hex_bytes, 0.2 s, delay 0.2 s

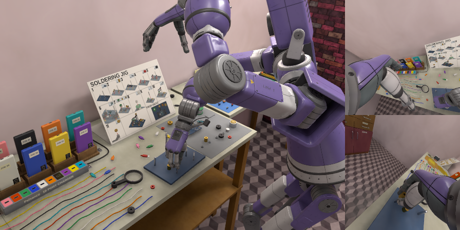R 40 818 978, -1 100 -6, -50 -5 -86, 7, tips 15 34 124, 23 55 125, 6 56 125, -10 43 56. L -7 336 948, 0 100 0, 98 0 -19, 96, tips 15 12 123, 21 -106 124, 4 -106 125, -13 -107 122. Base. Camera 877, 1 52 85, 100 -3 0

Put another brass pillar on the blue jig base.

7FE7FA83D800800800FFF800800800800800800800800800800800800800800800800800800000800800800800800800800800800800800800800800800
